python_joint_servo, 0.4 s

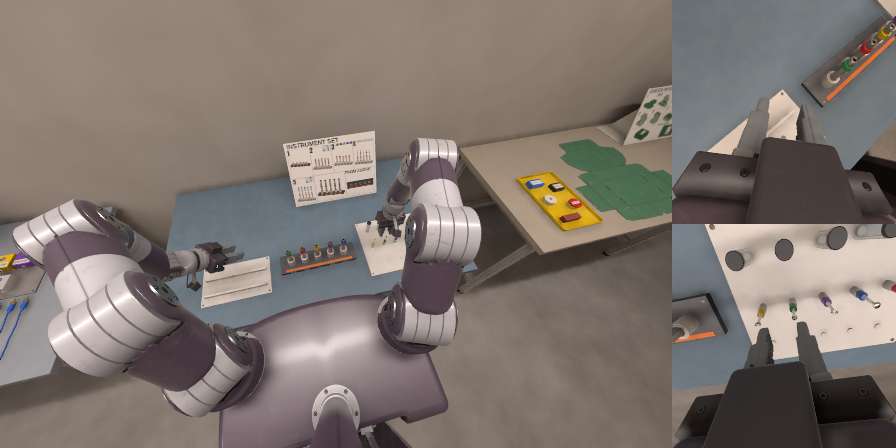R joints 19 35 41 83 0 20 -19, 417 -314 115, -1 0 -100, 0 -100 0, 30. L joints 34 25 49 95 -96 -42 17, 421 248 179, 43 -52 -74, -76 -65 1, 34. Torso joints 856. Base. Camera 11 -16 890, 53 -12 -84, -23 -97 0
right.servo_j([0.339, 0.619, 0.724, 1.456, -0.002, 0.347, -0.340])
right.gripper.move(0.030)
left.servo_j([0.586, 0.441, 0.856, 1.651, -1.674, -0.739, 0.299])
left.gripper.move(0.034)
torso.move(0.856)
base.move(0.000, 0.000, 0.000)

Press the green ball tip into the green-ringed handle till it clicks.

right.servo_j([0.372, 0.682, 0.726, 1.410, -0.011, 0.324, -0.364])
left.servo_j([0.587, 0.441, 0.857, 1.651, -1.674, -0.739, 0.298])
